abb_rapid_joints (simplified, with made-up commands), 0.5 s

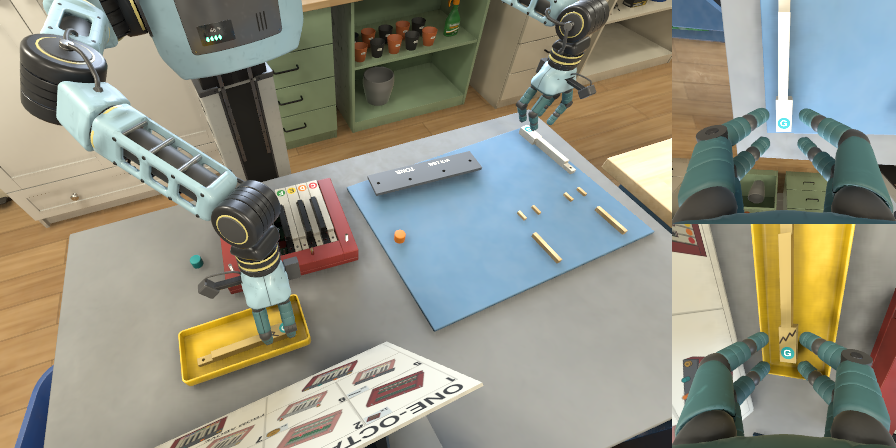R joints 97 15 -123 59 -80 60 50, 639 -151 48, 23 -8 -97, -96 12 -24, 31, tips 19 -24 131, 19 24 131, -19 24 131, -19 -24 131. L joints 71 75 -76 65 -92 83 -103, 460 576 66, 0 0 -100, -6 -100 0, 30, tips 18 23 131, 19 -23 131, -19 -24 131, -19 24 131. Torso joints 701. Base. Camera 922 -153 630, -57 24 -79, 45 89 -5
T_ROB_R: MoveAbsJ [97.3,15.0,-123.3,58.6,-79.7,60.4,50.4], v10, fine, tool0;
T_ROB_R: g_MoveTo 31.4;
T_ROB_R: Set_thumb [18.6,-23.6,131.3];
T_ROB_R: Set_index [18.6,24.1,131.0];
T_ROB_R: Set_middle [-18.6,23.7,130.9];
T_ROB_R: Set_ring [-18.6,-24.1,131.0];
T_ROB_L: MoveAbsJ [70.9,75.1,-76.4,65.3,-92.2,83.3,-103.5], v10, fine, tool0;
T_ROB_L: g_MoveTo 30.1;
T_ROB_L: Set_thumb [18.3,23.2,130.8];
T_ROB_L: Set_index [18.6,-23.1,130.8];
T_ROB_L: Set_middle [-18.6,-23.9,131.4];
T_ROB_L: Set_ring [-18.6,23.8,131.3];
Set_torso [701.0];
Set_base [0.0,0.0,0.0];

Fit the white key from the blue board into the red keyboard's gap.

T_ROB_R: MoveAbsJ [104.7,27.0,-118.2,71.6,-70.3,74.4,46.9], v200, fine, tool0;
T_ROB_R: g_MoveTo 31.8;
T_ROB_R: Set_thumb [18.6,-23.5,131.4];
T_ROB_R: Set_index [18.6,24.7,130.7];
T_ROB_R: Set_middle [-18.6,24.5,130.9];
T_ROB_R: Set_ring [-18.6,-23.1,130.9];
T_ROB_L: MoveAbsJ [68.9,74.7,-76.9,64.9,-91.7,80.8,-104.0], v40, fine, tool0;
T_ROB_L: g_MoveTo 30.0;
T_ROB_L: Set_thumb [18.2,24.0,130.9];
T_ROB_L: Set_index [18.6,-23.7,130.8];
T_ROB_L: Set_middle [-18.6,-24.2,131.5];
T_ROB_L: Set_ring [-18.6,23.9,131.6];
